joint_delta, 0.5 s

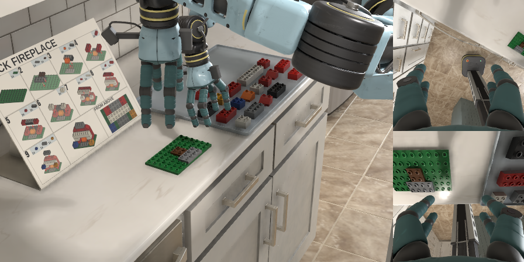R joints 84 51 -109 100 -82 71 -18, 405 -204 998, -25 13 -96, -45 -89 -1, 84, tips 19 -50 132, 19 50 131, -19 50 131, -19 -50 132. L joints 125 61 -109 103 109 -98 130, 452 291 1274, 0 0 -100, 0 -100 0, 112, tips 19 66 131, 19 -66 131, -19 -66 131, -19 66 131. Torso joints 874. Base. Camera 315 1206 1726, 8 -87 -48, -100 -8 -1

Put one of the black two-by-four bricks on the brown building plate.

R528842442685395506365498t500500500i500499500m500500500r500501500 L500499500499499500500500 B500500500
